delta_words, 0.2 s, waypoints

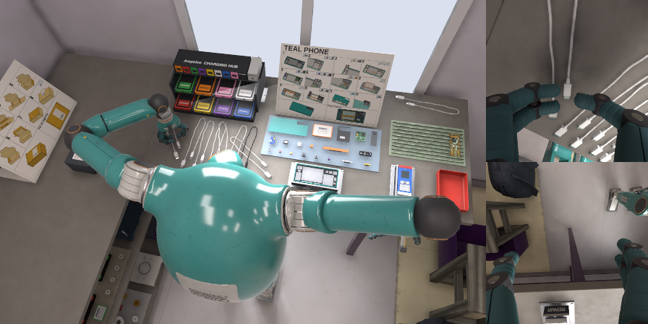R 394 1288 372, -1 100 0, -98 -1 22, 126, tips 0 -75 146, 12 74 147, -12 74 147. L -403 1312 822, 1 100 -3, 93 0 37, 16, tips 0 17 129, 12 -16 130, -12 -16 130. Base. Camera 1348, -8 88 47, 100 9 0

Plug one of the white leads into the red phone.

R right 0i500500500m500500500 L down 12 near 1 tipaway 0 open 1t500499499i500500500m500500500
